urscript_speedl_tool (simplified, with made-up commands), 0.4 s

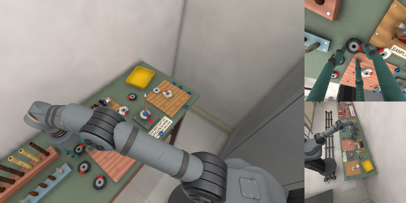R -305 711 258, 7 100 1, -46 2 89, 63. Base. Camera 726, 2 80 60, 100 -2 0

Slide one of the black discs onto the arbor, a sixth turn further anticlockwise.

speedl(in_tool([-0.001, 0.000, -0.020, 0.00, 0.00, 0.00]), a=5)
rq_move(140)
set_base([0.000, 0.000, 0.000])
